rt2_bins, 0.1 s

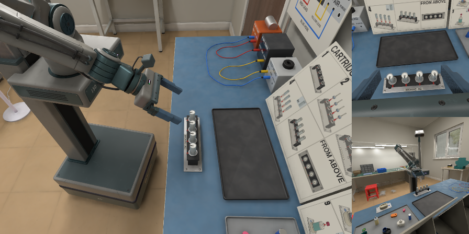R 504 -152 196, 78 15 -61, 19 -98 1, 110. Base. Camera 617 -579 652, -18 63 -76, 97 22 -4

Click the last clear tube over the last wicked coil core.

1 128 128 128 128 128 128 1 128 128 128
